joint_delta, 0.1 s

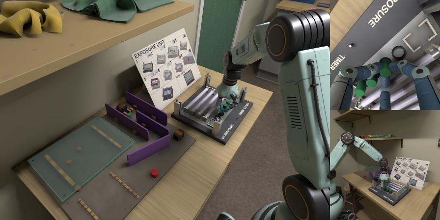R joints 44 24 101 11 48 -67, 337 -341 53, 0 1 -100, 96 28 0, 13, tips 0 -14 145, 13 8 144, -12 8 145. Torso joints 171. Base. Camera 116 413 690, 44 -61 -66, -80 -60 2

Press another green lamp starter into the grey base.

R500506501501499499497t500519490i476485484m525485483 B500500500
